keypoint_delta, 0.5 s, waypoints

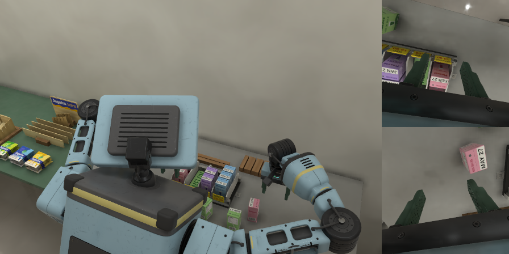R 268 950 827, 0 100 0, -90 0 43, 72. L -128 940 944, 0 100 0, -90 0 43, 54. Base. Camera 1104, -3 61 80, 100 5 0

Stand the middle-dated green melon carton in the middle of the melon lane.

R500501501 L525508485503501517496501483 B500500500
